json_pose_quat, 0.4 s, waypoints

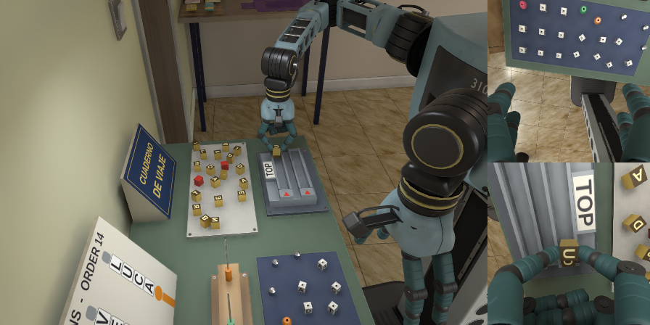R 368 -281 949, 0 1 -100, 97 -25 0, 15, tips 19 -15 131, 19 16 131, -19 -19 81, -19 12 105. L 360 240 1091, 0 0 -100, 0 -100 0, 112, tips 19 66 131, 19 -66 131, -19 -66 131, -19 66 131. Base. Camera 607 480 1504, -15 -77 -62, -98 21 -3
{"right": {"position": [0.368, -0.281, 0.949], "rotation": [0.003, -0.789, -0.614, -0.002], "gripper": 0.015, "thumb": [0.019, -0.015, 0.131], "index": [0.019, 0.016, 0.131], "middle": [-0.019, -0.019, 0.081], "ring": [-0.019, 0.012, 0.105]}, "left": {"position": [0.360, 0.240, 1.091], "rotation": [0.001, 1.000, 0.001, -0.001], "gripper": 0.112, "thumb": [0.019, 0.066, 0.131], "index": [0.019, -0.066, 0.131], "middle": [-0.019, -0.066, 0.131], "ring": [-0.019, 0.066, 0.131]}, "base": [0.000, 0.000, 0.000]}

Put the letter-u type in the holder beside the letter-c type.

{"right": {"position": [0.365, -0.287, 0.947], "rotation": [0.000, -0.754, -0.656, 0.001], "gripper": 0.000, "thumb": [0.019, -0.010, 0.129], "index": [0.019, 0.008, 0.128], "middle": [-0.019, -0.022, 0.085], "ring": [-0.019, 0.020, 0.095]}, "left": {"position": [0.360, 0.241, 1.091], "rotation": [0.000, 1.000, 0.001, -0.001]}}
